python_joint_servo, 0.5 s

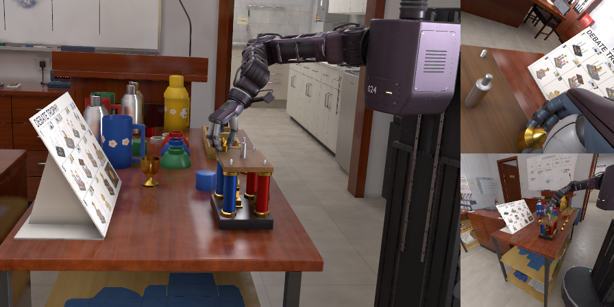R joints 77 66 -95 128 42 -62 67, 449 -195 927, -1 0 -100, 99 13 -1, 17, tips 11 24 104, 20 55 105, 5 54 104, -8 33 49, -18 33 44. Torso joints 683. Base. Camera 1051 1065 1245, -43 -87 -23, -90 43 5
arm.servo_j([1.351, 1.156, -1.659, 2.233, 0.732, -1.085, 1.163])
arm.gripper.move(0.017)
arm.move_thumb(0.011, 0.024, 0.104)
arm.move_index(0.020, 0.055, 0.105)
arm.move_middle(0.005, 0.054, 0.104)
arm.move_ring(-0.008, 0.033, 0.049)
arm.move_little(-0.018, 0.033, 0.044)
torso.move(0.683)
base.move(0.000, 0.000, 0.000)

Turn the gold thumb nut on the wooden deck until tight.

arm.servo_j([1.417, 1.200, -1.724, 2.149, 0.954, -0.822, 0.694])
arm.gripper.move(0.026)
arm.move_thumb(0.010, 0.020, 0.104)
arm.move_index(0.020, 0.059, 0.105)
arm.move_middle(0.005, 0.058, 0.104)
arm.move_ring(-0.008, 0.033, 0.050)
arm.move_little(-0.018, 0.033, 0.045)
